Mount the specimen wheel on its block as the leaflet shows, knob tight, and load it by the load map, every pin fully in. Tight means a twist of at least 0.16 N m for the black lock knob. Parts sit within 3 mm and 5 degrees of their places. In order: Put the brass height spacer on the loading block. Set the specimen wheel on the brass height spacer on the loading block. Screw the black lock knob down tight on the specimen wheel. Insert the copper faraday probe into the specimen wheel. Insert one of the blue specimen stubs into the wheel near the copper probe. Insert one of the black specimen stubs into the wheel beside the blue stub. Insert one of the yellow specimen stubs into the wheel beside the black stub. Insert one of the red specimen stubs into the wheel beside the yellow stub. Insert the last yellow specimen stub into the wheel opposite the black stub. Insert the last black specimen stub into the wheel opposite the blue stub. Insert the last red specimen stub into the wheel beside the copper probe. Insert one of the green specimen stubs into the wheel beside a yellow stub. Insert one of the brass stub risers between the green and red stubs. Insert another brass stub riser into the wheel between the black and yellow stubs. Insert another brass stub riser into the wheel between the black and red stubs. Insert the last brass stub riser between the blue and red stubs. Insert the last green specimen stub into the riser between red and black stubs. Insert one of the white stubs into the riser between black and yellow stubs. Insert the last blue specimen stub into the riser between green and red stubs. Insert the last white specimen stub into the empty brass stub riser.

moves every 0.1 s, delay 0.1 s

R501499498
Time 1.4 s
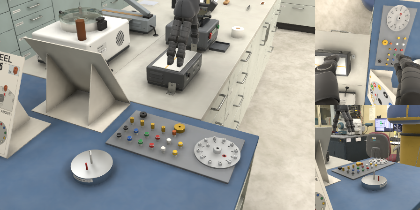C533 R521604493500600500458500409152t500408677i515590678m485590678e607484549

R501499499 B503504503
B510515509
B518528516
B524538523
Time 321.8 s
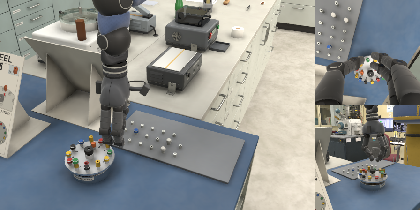C533 R474636424497600491484491402015t500481677i515518678m485518678e549521502

R548515521500493498500e524508534
R545516520500493499500
R541520518500494499500
R533521514500496499500
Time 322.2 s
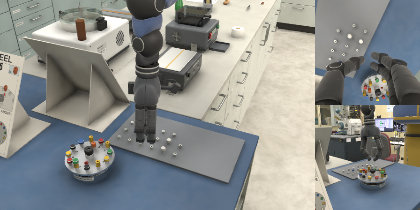C533 R494643433498600490494490401015t500481677i515518678m485518678e560523518

R521519508500498499500
R509514503
R503509500
R501504499
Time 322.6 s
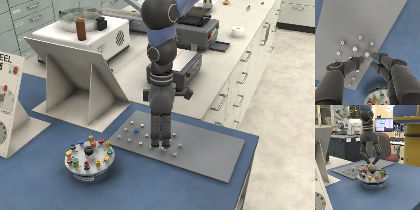C533 R501651437499600490497490401015t500481677i515518678m485518678e565528523

hold
hold
hold
hold
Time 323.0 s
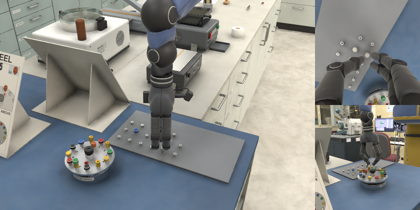C533 R501652437499600490497490401015t500481677i515518678m485518678e565529523

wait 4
R501501499
R501504499
R501508499
R500509499
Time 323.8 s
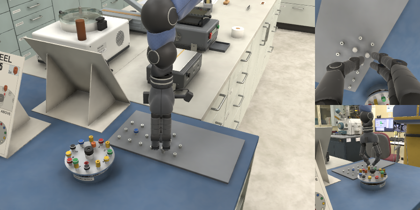C533 R501653437500600490497490401015t500481677i515518678m485518678e565529523

R501509499
R501507499
R501504498
hold
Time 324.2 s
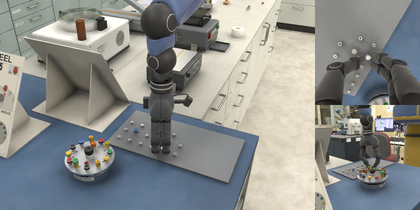C533 R501657437500600490497490401015t500481677i515518678m485518678e565532523

hold
hold
Rt500505500i500494500m500496500
hold
Rt500505500i500494499m500496500
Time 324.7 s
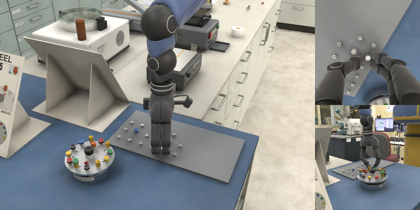C533 R501657437500600490497490401011t500483677i515516679m485516678e565532523

R501499499t500500499i500499499m500496500
Rt500499499m500496500
Rm500496500
Rm500495500
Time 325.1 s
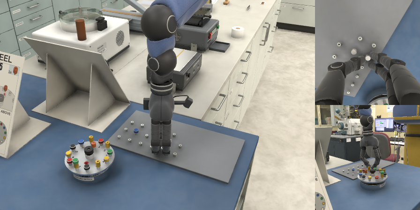C533 R501657437500600490497490401008t500483676i515515678m485512678e565532523

Rt500499500m500495500
Rt500502499i500497499m500499499
hold
Rt500503499
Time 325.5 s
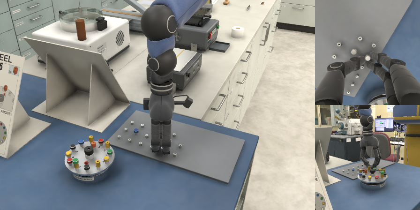C533 R501657437500600490497490401006t500483676i515515678m485508677e565532523

hold
Rt500502500i500497499
hold
hold
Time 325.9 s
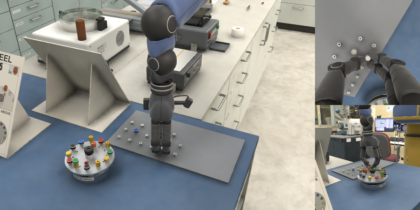C533 R501657437500600490497490401006t500484676i515515678m485509677e565532523

R500494499
R500490499e499492500
R499484498500499500500
R497479496500498500500
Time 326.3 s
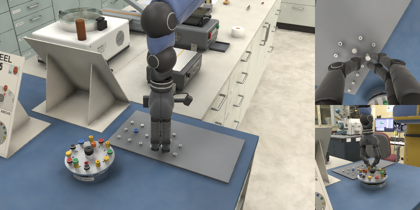C533 R501655437499600490497490401006t500484676i515515678m485509677e565531523

R487475489500494500500
R474472481500489500500
R464472475501485500500
R460474472501483500500
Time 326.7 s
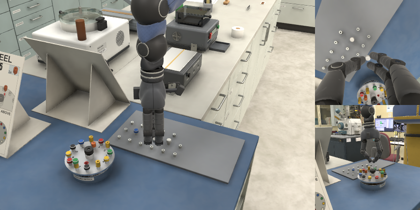C533 R493645432500599490508490401006t500484676i515514678m485509677e561525519

R457477470500482500500e468483456
R457483470500483500500e470486453
R455489470500483501500e469489448
R456495470501483501500t500502499
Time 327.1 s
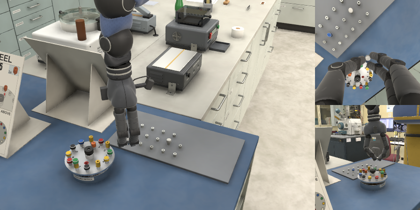C533 R475636420504599490533490406006t500484676i515514678m485509677e548517501

R461500472501486501500
R469504477500490501500
R481508486500495501500
R492509494
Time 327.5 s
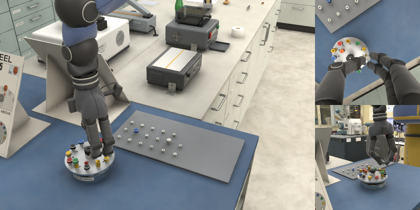C533 R460637409506599491550490414005t500484676i515514678m485509677e538516480

R499506499
R501502499
hold
hold
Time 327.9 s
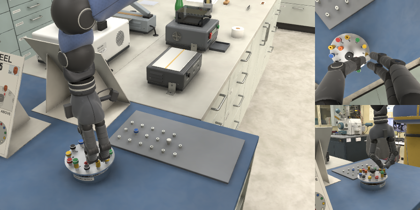C533 R458640409505600491550490414005t500484676i515514678m485509677e537518476

hold
hold
hold
hold
hold
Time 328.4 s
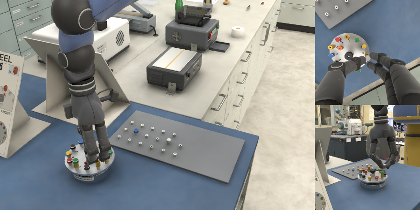C533 R458640409505600491550490414005t500484676i515514678m485509677e537518477

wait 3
R501500499
R500500500
R500501500
R501502499
R501503499
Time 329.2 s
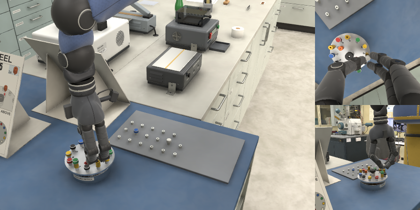C533 R458640409505600491550490414005t500484676i515514678m485509677e537518477

R501504499
R501504498
R501504498
R501503499
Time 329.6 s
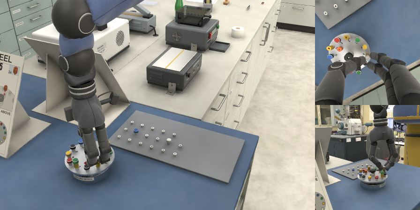C533 R458643409505600491550490414005t500484676i515514678m485509677e537519476

R501502499
hold
hold
Rt500501500i500498500
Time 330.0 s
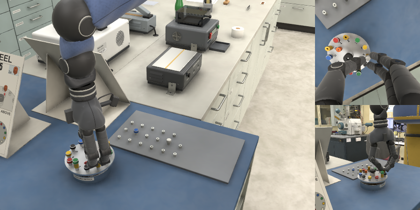C533 R458644409505600491550490414005t500484676i515515678m485509677e537520476

Rt500499500i500499500
Rt500498500i500501500m500502500
Rt500497500i500503500m500503500
Rm500503500
Rm500503500
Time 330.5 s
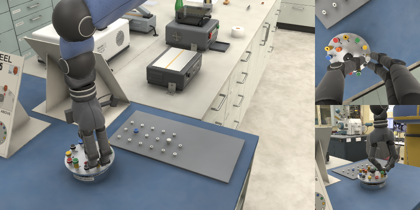C533 R458644409505600491550490414009t500482676i515517678m485511677e537520476

Rm500506501
Rm500506501
R501496499
R501492499500501500500t500499501
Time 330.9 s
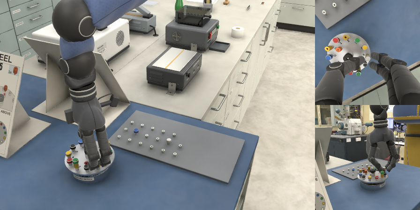C533 R458644409505600491550490414014t500481676i515518678m485517678e537520476

R502486503500504500500
R505482509500507500500
R511483521500511500500
R517489535500515500500e514497538
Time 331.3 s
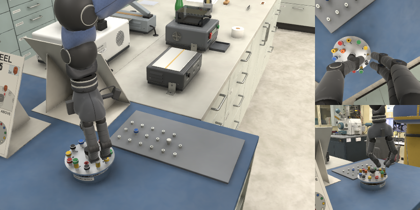C533 R459638412504600491544490411015t500480677i515518678m485518678e538518480

R520495545500518500500
R522498549500520499500
R523501549500521499500
R523505548500522499500
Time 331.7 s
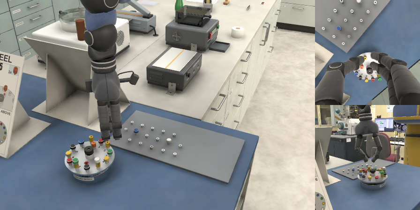C533 R468637431501600491518490402015t500480677i515518678m485518678e547517499

R522511547500522500500e528512541
R522517545500521500500e528514537
R519521540500518500500e525516530
R516524532500514499500
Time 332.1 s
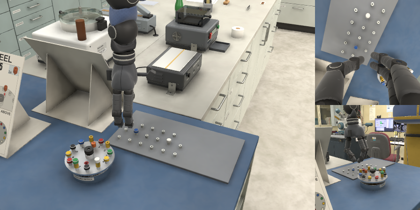C533 R477642451498600490487490401015t500480677i515518678m485518678e560522518

R510521521500509500500
R505516509
R502510501
R501503498
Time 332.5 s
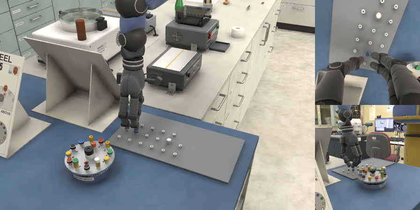C533 R480651459497599490476490403015t500480677i515518678m485518678e566528525

R501500499
hold
hold
hold
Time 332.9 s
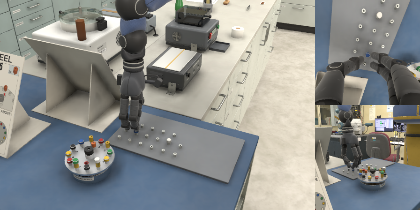C533 R480652459497599490476490403015t500480677i515518678m485518678e566528525

hold
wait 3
R501501498
R501504498
R501507498
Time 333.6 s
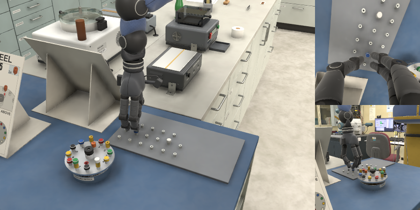C533 R480653459497599490476490403015t500480677i515518678m485518678e566529524

R501508498
R501507498
R501505499
R501503499
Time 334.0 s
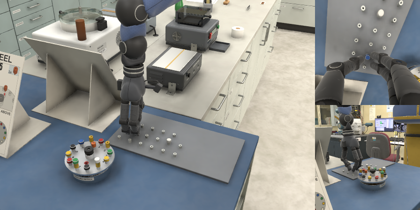C533 R480656459497599490476490403015t500480677i515518678m485518678e566531524

hold
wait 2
Rt500506500i500494500m500495500
hold
Rt500506500i500494500m500495500
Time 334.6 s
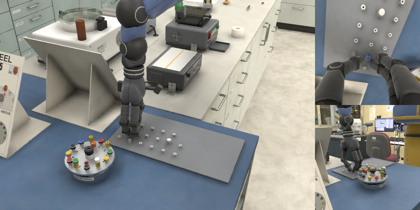C533 R480657459497599490476490403013t500481677i515517678m485517678e566532524

Rt500500499i500499499m500495500
Rt500500499m500495500
Rm500495500
Rt500504499i500496499m500500499
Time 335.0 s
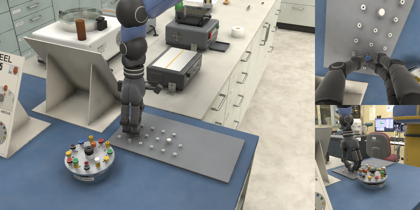C533 R480657459497599490476490403007t500483677i515515679m485510678e566532524

Rt500505499i500495499m500500499
hold
hold
hold
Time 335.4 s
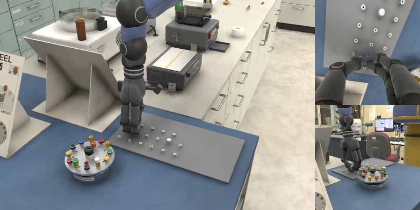C533 R480657459497599490476490403004t500485677i515515679m485509677e566532524

hold
R500495499
R500490499
R500485498
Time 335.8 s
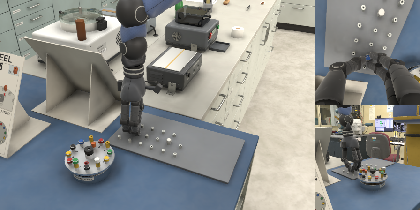C533 R480656459497599490476490403004t500485677i515515679m485509677e566531524

R499480496
R494475488
R488471478e485485485
R482469468
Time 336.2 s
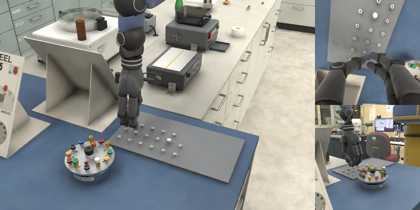C533 R478647456497599490476490403004t500485677i515515679m485509677e565528524

R478470463
R476477459
R475484458
R478495463e474500462
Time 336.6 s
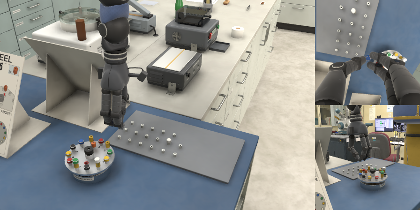C533 R469637440497599490476490403004t500485677i515515679m485509677e556522513

R482503469
R490507481
R497508492
R501505498
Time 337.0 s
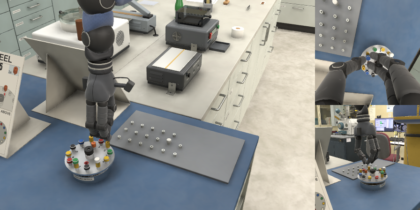C533 R462639430498600490476490403004t500485677i515515679m485509677e548523500

R501502499
hold
hold
hold
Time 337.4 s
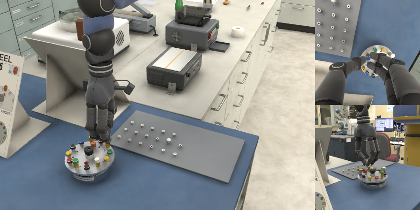C533 R462640430497599490476490403004t500485677i515515679m485509677e548524500

hold
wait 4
R501499498
R502500498
R502501498
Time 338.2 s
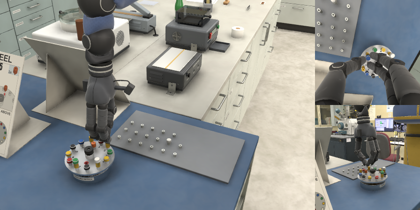C533 R462640430497599490476490403004t500485677i515515679m485509677e548524500

R501501499
R501502499
R501503498
R501504498
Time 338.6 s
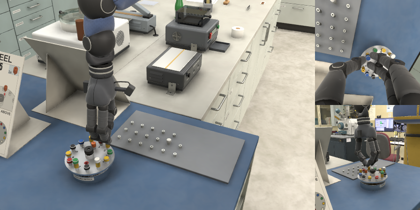C533 R462641430497599490476490403004t500485677i515515679m485509677e548525500

R500504498
R501503499
R501502499
hold
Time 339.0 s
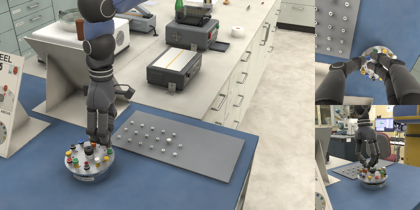C533 R462643430497599490476490403004t500485677i515515679m485509677e548526499

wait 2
Rt500502499i500497499
Rt500499500i500499500
Rt500498500i500502500m500502500
Rt500497500i500503500m500503500
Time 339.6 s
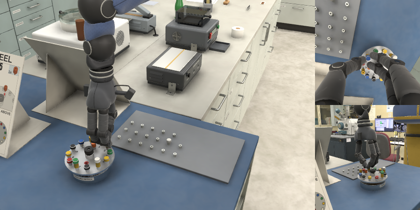C533 R462643430497599490476490403005t500485677i515515679m485509677e548526499

Rt500496500i500504500m500505500
Ri500504500m500507501
Ri500502500
Ri500500499
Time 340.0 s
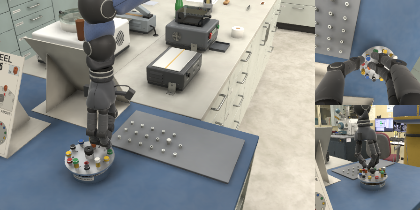C533 R462644430497599490476490403013t500481677i515519679m485514677e548526499

R501496499m500502500
R501493499
R503488500m500501500
R507483501
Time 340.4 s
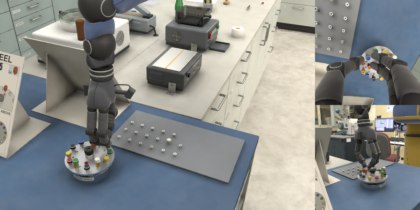C533 R462642430497599490476490403016t500480677i515519678m485517678e548526500

R516483504500501500500
R529488510500502499500
R539495514500502499500e519498530
R544502516500502500500e524501534
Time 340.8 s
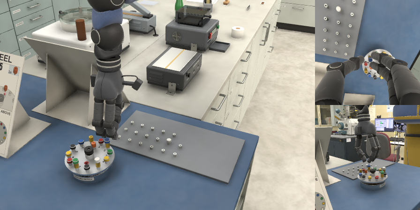C533 R469637432497600491475490404016t500480677i515519678m485518678e552523507

R546508516500502500500
R546512517500502499500
R544514516500502499500
R544515515500502499500
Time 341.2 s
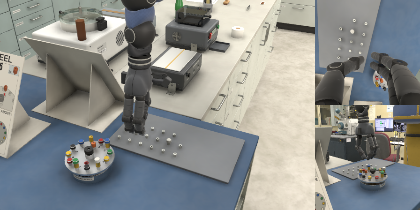C533 R488640440496600491472490404016t500480677i515519678m485518678e563524521

R539516513
R531517510500501499500e518509517
R520516506
R510513502
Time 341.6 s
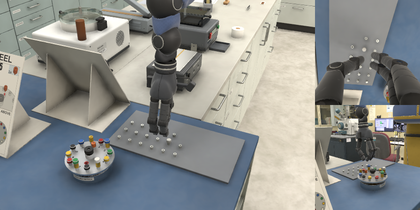C533 R504647446496600491470490405016t500480677i515519678m485518678e573529531

R502507500
R500503499
hold
hold
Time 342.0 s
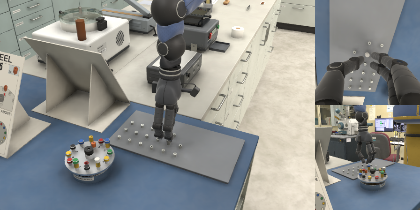C533 R506651447497600491470490405016t500480677i515519678m485518678e574531532

hold
hold
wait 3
R501502499
R501505499
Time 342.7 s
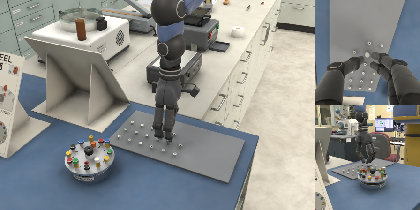C533 R506651447497600491470490405016t500480677i515519678m485518678e574531532

R501508499
R501509499
R501508498
R501506498
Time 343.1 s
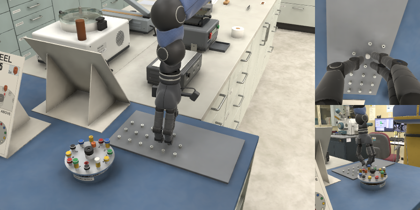C533 R506655447497600491470490405016t500480677i515519678m485518678e574533532

R501503499
R501502499
hold
hold
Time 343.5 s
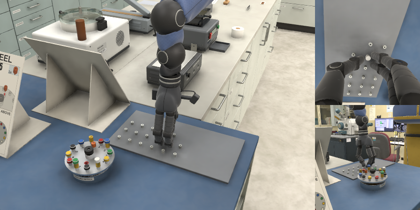C533 R506657447497600491470490405016t500480677i515519678m485518678e574535531

hold
Rt500506500i500495500m500495500
hold
Rt500506500i500495500m500495500
Rt500501499i500499500m500495500
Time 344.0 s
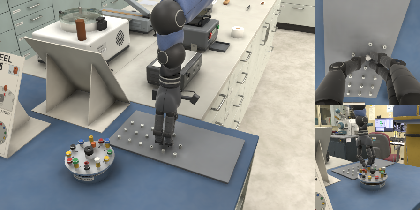C533 R506657447497600491470490405008t500484677i515516678m485514678e574535531

Rm500495500
Rm500495500
Rt500503499i500497499m500500499
Rt500505499i500496499m500500499
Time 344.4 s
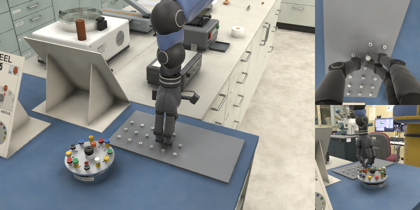C533 R506657447497600491470490405006t500484677i515516679m485509678e574535531

Rt500504499
hold
hold
Ri500496498
hold
